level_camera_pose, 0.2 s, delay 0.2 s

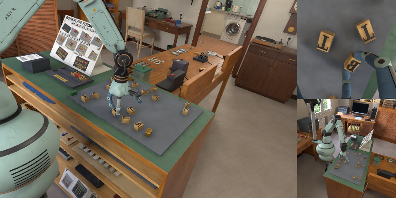R -62 521 744, 0 100 0, -84 0 -54, 93, tips 0 -111 126, 23 13 148, -23 12 147. Base. Camera 1412, 7 51 85, 99 -14 0
R485630436500600500416500446093t500500500i500500500m500500500 B500500500

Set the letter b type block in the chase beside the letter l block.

R484625437500600500417500445079i492500499m508500498
